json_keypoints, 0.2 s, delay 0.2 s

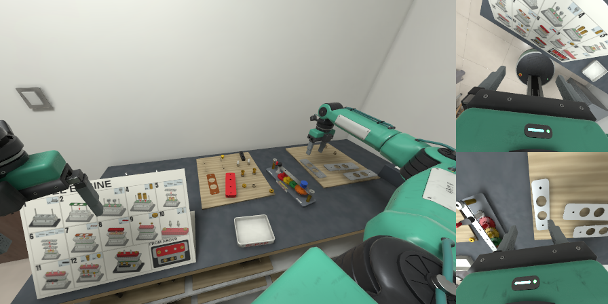R 449 -775 137, 1 1 -100, -25 -97 -2, 66. L 411 122 317, 0 0 -100, 0 -100 0, 110. Base. Head -32 33. Camera 129 -50 560, 71 -44 -55, -53 -85 0
{"right": {"points": [447.4, -776.2, 256.5, 459.3, -732.9, 137.2, 437.9, -816.3, 135.9]}, "left": {"points": [411.2, 121.7, 437.4, 411.1, 56.9, 317.3, 411.1, 186.9, 317.5]}, "base": [0.0, 0.0, 0.000], "head": [-0.560, 0.576]}

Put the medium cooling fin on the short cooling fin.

{"right": {"points": [435.3, -809.4, 189.8, 448.7, -767.5, 70.1, 423.0, -849.7, 69.4]}}
